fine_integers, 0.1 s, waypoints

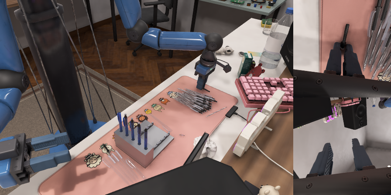R 465 -297 986, 50 87 0, -87 50 1, 40. L 458 382 767, -6 0 -100, -3 -100 0, 11. Base. Camera 792 -404 1375, -50 58 -64, 76 65 1
46523,-29695,98573,-8110,14157,8182,4002,45792,38206,76687,31389,-430,-926,1080,0,0,0

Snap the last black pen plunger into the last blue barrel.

46495,-29720,98581,-8133,14284,8157,4002,45788,38199,76729,31325,-471,-987,0,32,29,1
